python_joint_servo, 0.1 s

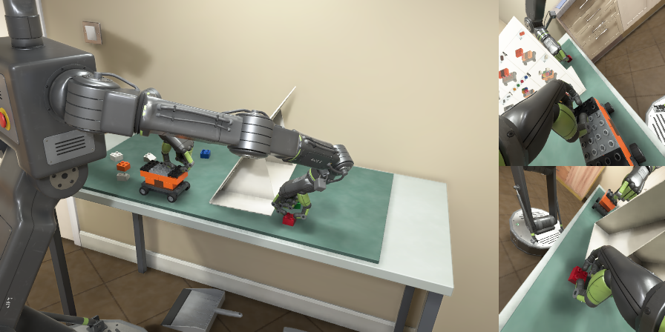R joints 75 39 -110 31 140 -87 -129, 495 -380 27, -1 0 -100, -36 93 0, 8, tips 18 31 107, 18 64 108, 7 44 74, -10 40 66, -22 39 59. L joints 52 24 -74 114 51 -65 12, 359 -55 96, -1 0 -100, -33 94 0, 9, tips 18 -30 107, 18 -64 107, 7 -45 63, -10 -44 56, -22 -42 50. Torso joints 459. Base. Camera -330 -966 693, 66 60 -45, 69 -73 4
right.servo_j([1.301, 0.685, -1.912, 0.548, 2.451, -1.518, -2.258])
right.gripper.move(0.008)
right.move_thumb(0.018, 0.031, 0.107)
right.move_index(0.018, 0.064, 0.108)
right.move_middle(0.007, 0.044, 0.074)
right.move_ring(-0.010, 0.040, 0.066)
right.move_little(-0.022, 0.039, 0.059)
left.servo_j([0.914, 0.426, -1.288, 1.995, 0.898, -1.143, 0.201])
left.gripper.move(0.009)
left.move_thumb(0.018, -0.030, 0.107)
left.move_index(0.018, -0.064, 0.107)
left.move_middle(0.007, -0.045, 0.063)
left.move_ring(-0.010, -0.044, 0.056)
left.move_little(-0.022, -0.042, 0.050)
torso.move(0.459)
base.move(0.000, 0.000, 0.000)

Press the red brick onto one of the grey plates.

right.servo_j([1.296, 0.681, -1.912, 0.540, 2.450, -1.516, -2.263])
right.gripper.move(0.000)
right.move_thumb(0.018, 0.037, 0.104)
right.move_index(0.019, 0.058, 0.105)
right.move_middle(0.007, 0.044, 0.071)
right.move_ring(-0.010, 0.040, 0.064)
right.move_little(-0.021, 0.039, 0.056)
left.servo_j([0.919, 0.426, -1.285, 2.000, 0.902, -1.148, 0.204])
left.gripper.move(0.010)
left.move_thumb(0.018, -0.029, 0.106)
left.move_index(0.018, -0.065, 0.107)
left.move_middle(0.007, -0.045, 0.065)
left.move_ring(-0.010, -0.043, 0.058)
left.move_little(-0.022, -0.041, 0.052)
